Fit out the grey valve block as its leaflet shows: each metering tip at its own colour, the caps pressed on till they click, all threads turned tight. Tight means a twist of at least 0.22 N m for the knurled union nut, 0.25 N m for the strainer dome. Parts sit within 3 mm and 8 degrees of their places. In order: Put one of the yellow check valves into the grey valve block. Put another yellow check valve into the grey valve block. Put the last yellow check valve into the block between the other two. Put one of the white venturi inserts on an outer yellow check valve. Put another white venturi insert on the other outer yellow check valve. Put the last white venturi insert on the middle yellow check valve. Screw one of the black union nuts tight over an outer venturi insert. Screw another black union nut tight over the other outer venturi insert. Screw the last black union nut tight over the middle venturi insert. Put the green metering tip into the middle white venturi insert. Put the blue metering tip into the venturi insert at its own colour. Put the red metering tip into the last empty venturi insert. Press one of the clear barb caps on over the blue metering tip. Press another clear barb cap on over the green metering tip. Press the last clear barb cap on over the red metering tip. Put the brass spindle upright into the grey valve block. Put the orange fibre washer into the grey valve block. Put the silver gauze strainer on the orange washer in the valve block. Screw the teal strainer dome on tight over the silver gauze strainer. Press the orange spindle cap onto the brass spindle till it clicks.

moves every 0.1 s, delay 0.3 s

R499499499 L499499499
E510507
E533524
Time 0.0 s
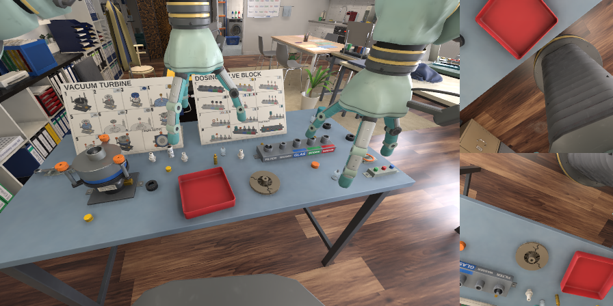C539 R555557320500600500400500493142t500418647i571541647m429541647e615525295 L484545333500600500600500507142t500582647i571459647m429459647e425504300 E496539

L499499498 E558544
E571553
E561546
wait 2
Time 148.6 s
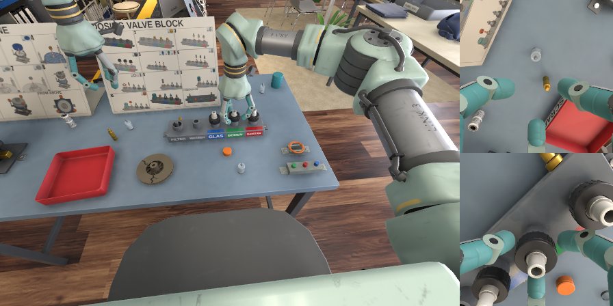C552 R503605369501600500549500413045t500469646i526515647m474515647e561541330 L410576371500600500593500463045t500531647i526484646m474485647e400519300 E494552

R501498499500418500500
R501498499500418500500
R501499498500417500500
R501499499500417500500
R501499499500417500500
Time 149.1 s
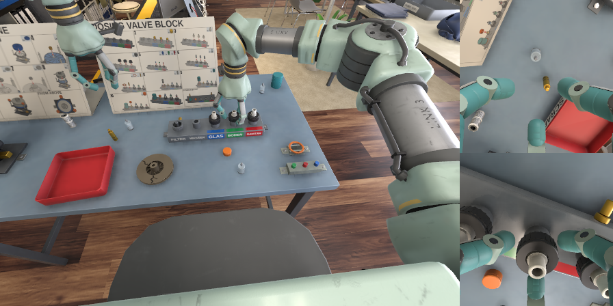C552 R503605369500600500600500505045t500469646i526515647m473515647e561538329 L410576371500600500593500463045t500531647i526484646m474485647e400519300 E494552

R501499499499417500500
R501499499500421500500
R501498499500442501500
R501498498500466501500
hold
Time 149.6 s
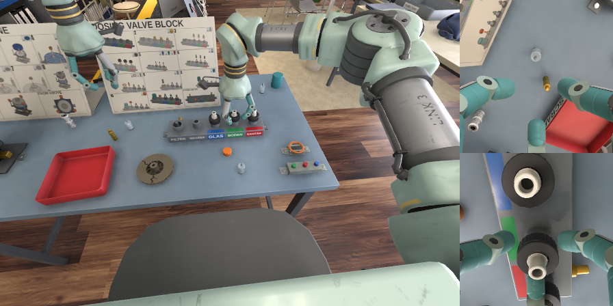C552 R503605369500600500540500592045t500469646i526515647m473515647e560535329 L410576371500600500593500463045t500531647i526484646m474485647e400519300 E494552

R501499498500495500500
R501499499
hold
hold
R501499499500502500500t500503501i496497500m504498500
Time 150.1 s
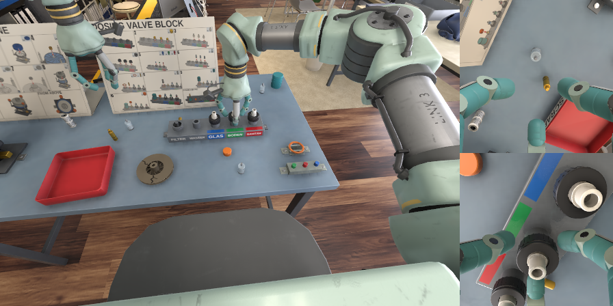C552 R503605369500600500490500600045t500469646i526515647m473515647e560534329 L410576371500600500593500463045t500531647i526484646m474485647e400519300 E494552

R501499499500504500500t500504501i495497500m505498500
R501499499500507500500t500505500i495497500m505498500
R501499499500510500500t500506500i496498500m505498500
R501499499500520500500t500505498i493496497m506496497
R501499499500532500500t500511495i484491492m515491492
R501499499500550500500t500514493i479489489m519488489
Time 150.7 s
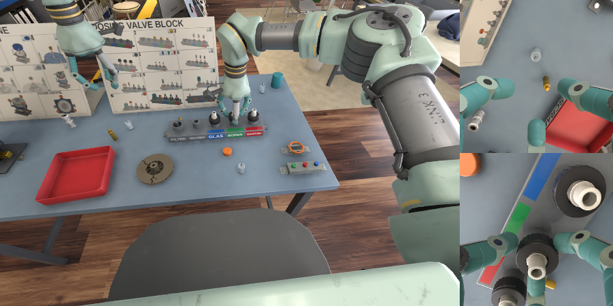C552 R503605369500600500493500600037t500473647i523513647m477513647e560534329 L410576371500600500593500463045t500531647i526484646m474485647e400519300 E494552

R501498499500564500500
R501498498500574500500t500512495i481492491m517490492e499510502
R501498498500579500500i481491491
R501498498500581500500t500514494i479491490m519489491
R501498498500582500500t500516492i477489487m521488488
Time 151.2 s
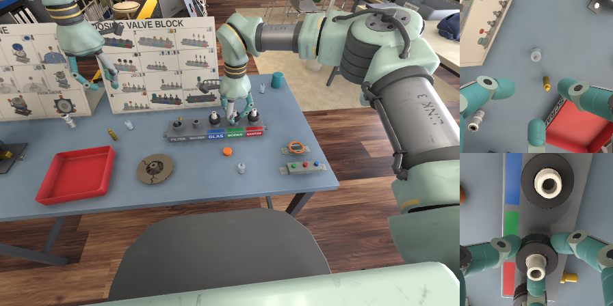C552 R503606370500600500539500592032t500477646i522511646m479512646e560535329 L410576371500600500593500463045t500531647i526484646m474485647e400519300 E494552

R501498498500582500500t500518491i474488485m524486486
R501498498500582500500t500519491i473487484m525485485
R501497498500582500500t500518491
R501498498500582500500e498512502
R501497498500581500500
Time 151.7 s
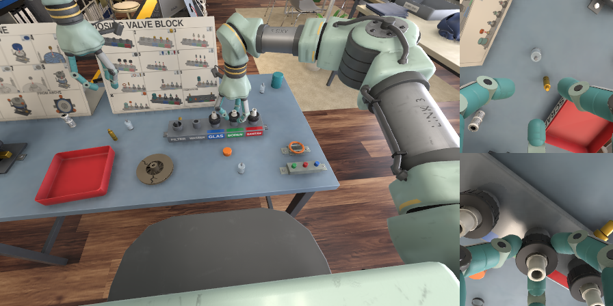C553 R503606369500600500599500511031t500477645i521511646m479512646e561538329 L410576371500600500593500463045t500531647i526484646m474485647e400519300 E494552

R501497498500581500500
R501497498500581500500
R501497498500582500500
R501497498500582500500e496514502
R500497498500582500500
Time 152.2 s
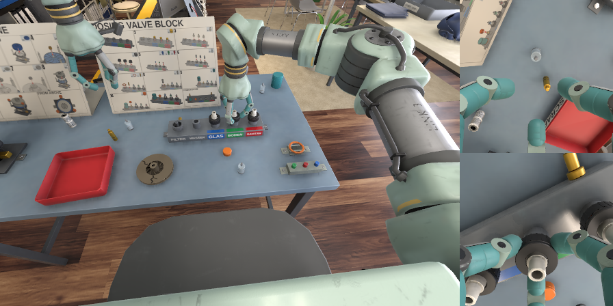C553 R503606369500600500556500417031t500477646i521511646m479512646e561542329 L410576371500600500593500463045t500531647i526484646m474485647e400519300 E494552

R500497498500582500500
R500497498500582500500i473488485m525486485
R500497498500581500500
R500497498500581500500
R500497498500581500500
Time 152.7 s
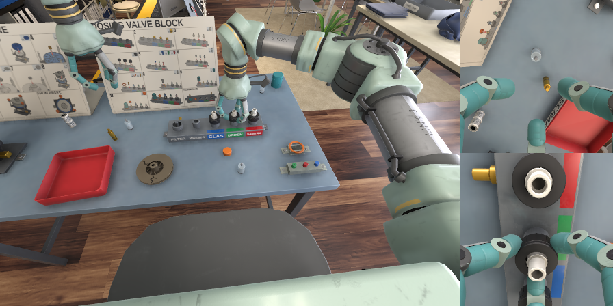C553 R503606369500600500452500412031t500477646i521511646m479512646e562546330 L410576371500600500593500463045t500531647i526484646m474485647e400519300 E494552

R500497498500582500500e494518501 Le505503506
R500497498500582500500
R500497499500578500500
R501497499500558500500
hold
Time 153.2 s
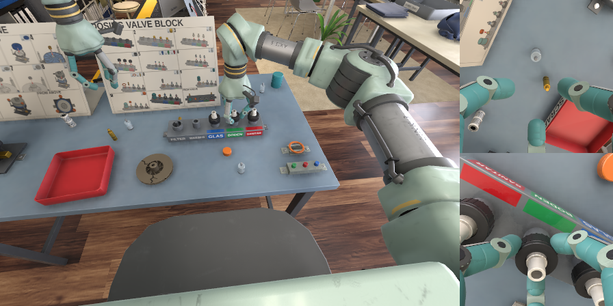C553 R503606369500600500400500502031t500477646i521511646m479511646e561551330 L410576371500600500593500463045t500531647i526484646m474485647e400519300 E494552

Rt500517492i476490487m523488487
Rt500512495i481493491m518491491
hold
hold
R500497499500498500500t500510496i485494494m514493494
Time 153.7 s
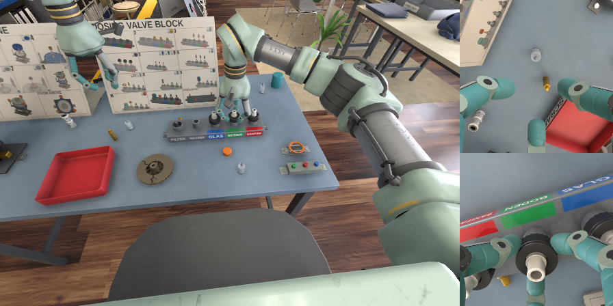C553 R503606369500600500426500567031t500477646i521511646m479511646e561556330 L410576371500600500593500463045t500531647i526484646m474485647e400519300 E494552

R500497499500495500500t500503499i495498498m505498498
R500497498500484500500t500499500i501500500m499500500
R501498498500471500500t500498500i502501500m499501500
R501498498500452500500t500497500i503501500m498502500
R501499498500436500500i503502500m498502500
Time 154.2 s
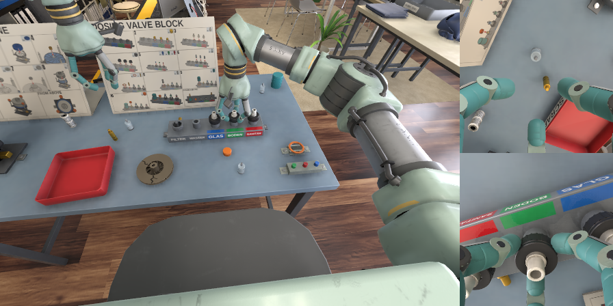C552 R503606369500600500425500566033t500475646i522512646m478512646e560556330 L410576371500600500593500463045t500531647i526484646m474485647e400519300 E494552

R501499499500426500500
R501499499500421500500t500499500i502502500m499501500
R501499499500419500500t500498500m499501500
R501499499500418500500m499501500
R501499498500417500500m499501500
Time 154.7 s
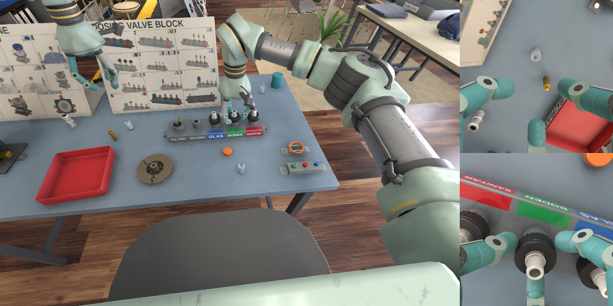C552 R503606369501600500400501500041t500472646i525514647m475514647e561552330 L410576371500600500593500463045t500531647i526484646m474485647e400519300 E494552

R501499498500417500500
R501499498499417500500t500499500
R501498499499417500500e495493500
R501498499500418500500
R501498499500418501500
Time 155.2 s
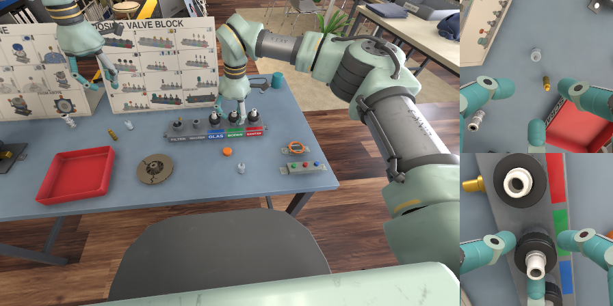C552 R503606369500600500455501411044t500470646i526515647m474515647e561546330 L410576371500600500593500463045t500531647i526484646m474485647e400519300 E494552

R501499499500418501500
R501499498500417500500
R501499499500417500500
R501498499500417500500
R501499499500417500500
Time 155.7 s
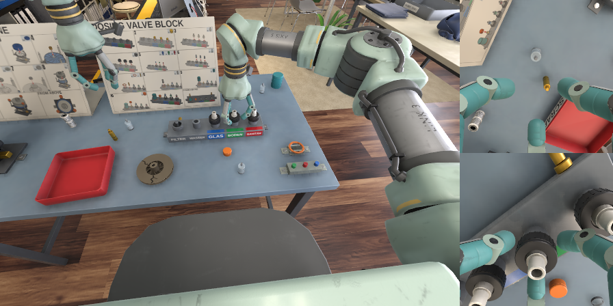C552 R503606369500600500559500419045t500469646i526515647m474515647e561542330 L410576371500600500593500463045t500531647i526484646m474485647e400519300 E494552

R501498499500418501500
R501499498500418501500
R501499498500418500500
R501498499500417500500
R501498499500417500500
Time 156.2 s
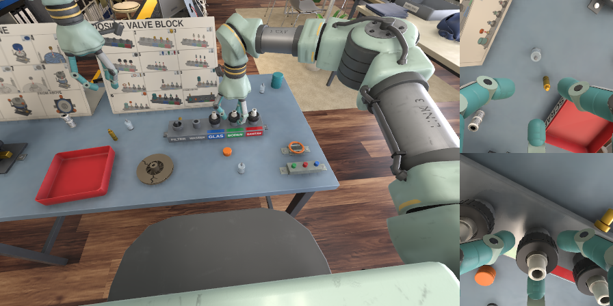C552 R503606370500600500599500517045t500469646i526515647m474515647e560538329 L410576371500600500593500463045t500531647i526484646m474485647e400519300 E494552

R501499499500417500500
R501499499500421500500
R501499498500442500500
R501498499500466500500
hold
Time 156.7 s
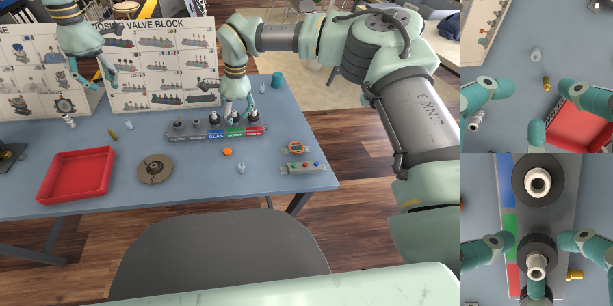C552 R503606370500600500530500596045t500469646i526515647m474515647e560535329 L410576371500600500593500463045t500531647i526484646m474485647e400519300 E494552

hold
R501499498
hold
hold
R501499499500502500500t500503500i496498500m504498500
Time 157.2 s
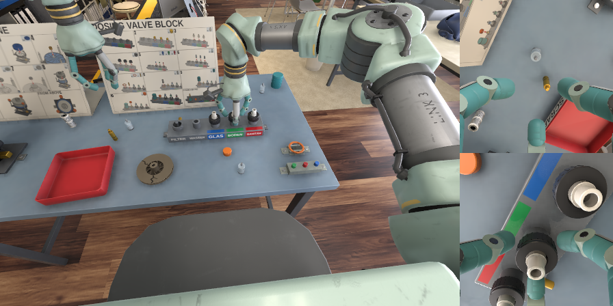C552 R503605370500600500490500599045t500469646i526515647m474515647e559534329 L410576371500600500593500463045t500531647i526484646m474485647e400519300 E494552

R501499499500504500500t500504500
R501499499500506500500t500504500i496498500m504498500
R501499499500510500500t500504500i496498500m504498500
R501499499500520500500t500504500i499500500m504498500
R501499498500532500500t500501500i497499499m503498499
R501499498500550501500t500508497i487493494m512492494e500509502
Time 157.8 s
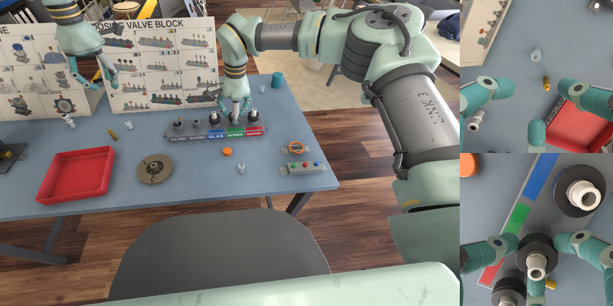C552 R503606370500600500494500600037t500474646i523513647m477513647e559534329 L410576371500600500593500463045t500531647i526484646m474485647e400519300 E494552

R501499499500564501500t500514493i479489489m519488489
R501499498500574500500
R501498498500579500500t500513495m517489491
R501498498500581500500t500514495i479489490m518488491
R501498498500582500500t500516493i477488488m521487489
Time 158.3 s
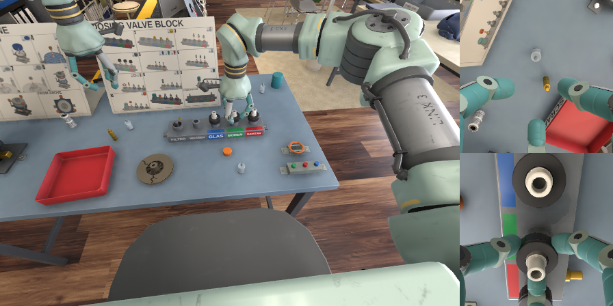C552 R503606369500600500547500588032t500476646i522512646m480512646e560535329 L410576371500600500593500463045t500531647i526484646m474485647e400519300 E494552

R501498498500582500500t500518492i474486486m523486487e499511502
R501498498500582500500t500519491i473486485m524485486
R501498499500582500500
R501498499500582499500
R501498499500581499500
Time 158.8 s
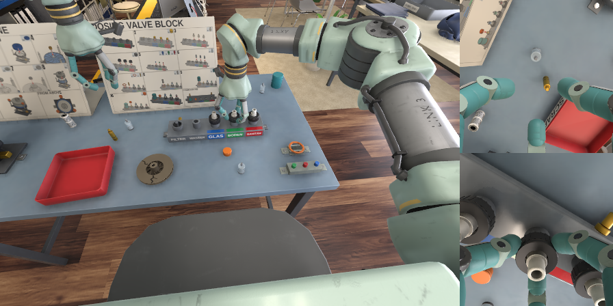C552 R503606369500600500600500500031t500476646i522511646m480512646e561538329 L410576371500600500593500463045t500531647i526484646m474485647e400519300 E494552

R501498498500581499500
R501498498500581500500e498515502
R501498498500582500500
R501498498500582500500
R501498498500582500500
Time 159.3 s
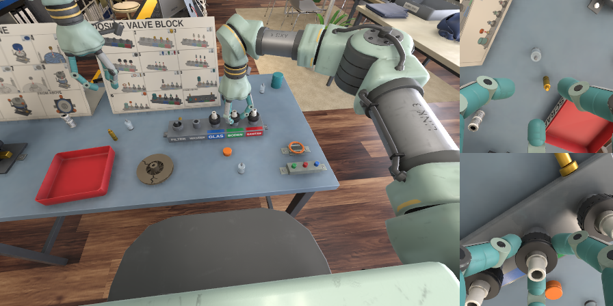C552 R503606369500600500547500412031t500476646i521511646m480512646e561541330 L410576371500600500593500463045t500531647i526484646m474485647e400519300 E494552

R501498498500582500500
R501498498500582500500
R501498498500582500500
R501498498500582500500
R501498498500581500500
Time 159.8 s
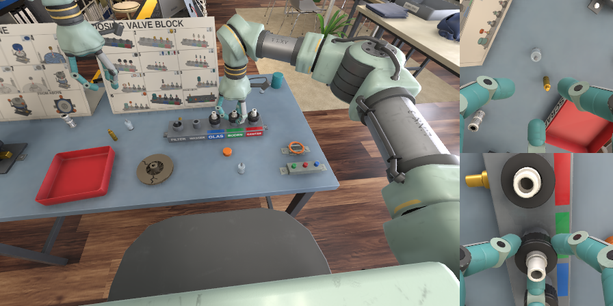C553 R503606369500600500443500418031t500476646i521512646m480511646e562546330 L410576371500600500593500463045t500531647i526484646m474485647e400519300 E494552

R501498498500581500500
R501498498500581500500
R501498498500578500500i475485485m525486485e494518500
R501498498500558500500
hold
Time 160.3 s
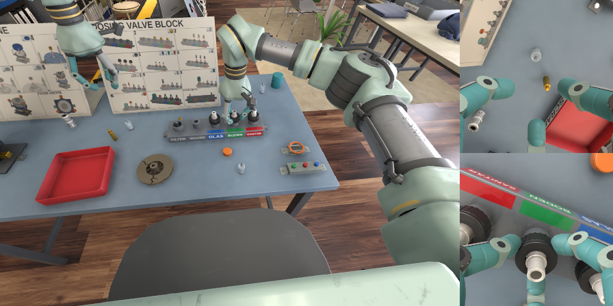C553 R503606369500600500401500513031t500476646i520512646m479512646e562551330 L410576371500600500593500463045t500531647i526484646m474485647e400519300 E494552

hold
R501498498500505500500
hold
hold
hold
